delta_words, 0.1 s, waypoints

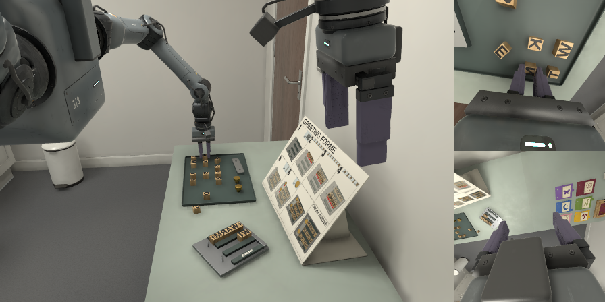R 143 165 365, 15 99 0, 5 -1 -100, 94. L -110 667 1290, 0 100 0, -100 0 -8, 21. Base. Camera 697, -1 45 89, 100 2 0

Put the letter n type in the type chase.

R away 1 tipaway 1 L right 2 up 32 near 6 ccw 1 close 9 B500500500
